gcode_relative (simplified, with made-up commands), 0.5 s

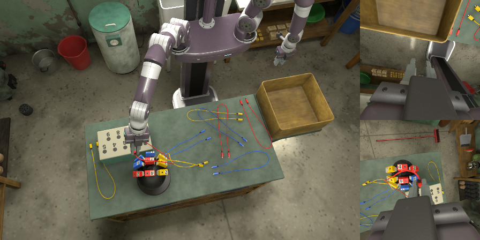R 616 -494 402, 36 -27 -89, -1 -96 28, 11. L 210 370 254, 0 0 -100, -1 -100 0, 26. Base. Camera 971 -378 1446, -40 9 -91, 21 98 1

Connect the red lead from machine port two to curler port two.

T1 G91 G1 X20.1 Y-53.1 Z-30.4 A20.9 B-8.5 C-28.4 S0.3
